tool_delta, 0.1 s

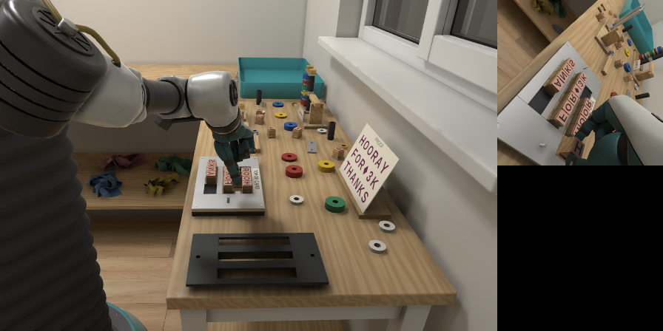R -18 389 695, 26 96 -10, 0 10 99, 8, tips 15 30 124, 16 62 125, 7 44 62, -10 42 56, -22 42 51. Base. Camera 473, 1 46 89, 100 -2 0

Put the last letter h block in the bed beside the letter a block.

R515515495490497462492t501513496i502487496m500500500r500500500l501499500 B500500500
